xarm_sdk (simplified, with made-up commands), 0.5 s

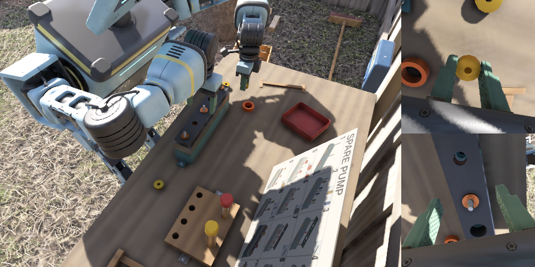R 387 11 144, 0 -1 -100, -100 -8 0, 66. L 412 275 43, 0 0 -100, -14 99 0, 27. Base. Camera 735 -527 784, -35 53 -77, 84 54 -1
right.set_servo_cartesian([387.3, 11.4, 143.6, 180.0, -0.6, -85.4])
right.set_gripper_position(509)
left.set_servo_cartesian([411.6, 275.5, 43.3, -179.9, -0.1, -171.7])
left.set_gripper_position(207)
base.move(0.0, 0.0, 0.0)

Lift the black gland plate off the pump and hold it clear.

right.set_servo_cartesian([386.7, 29.3, 105.7, 180.0, -0.3, -85.4])
left.set_servo_cartesian([411.6, 275.1, 16.3, -179.8, -0.2, -173.9])
left.set_gripper_position(0)
